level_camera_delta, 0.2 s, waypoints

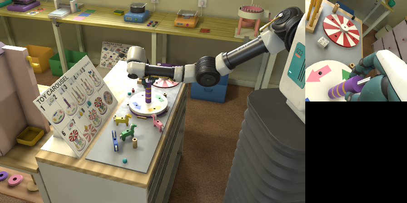R -21 703 1141, 0 100 1, 59 0 81, 25, tips 16 25 124, 24 64 126, 6 65 125, -10 42 58, -22 41 52. Base. Camera 1652, 0 58 81, 100 0 0

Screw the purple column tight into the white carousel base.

R501499501500535500486t499507499i499495499m500497499r500500500l500500500 B500500500
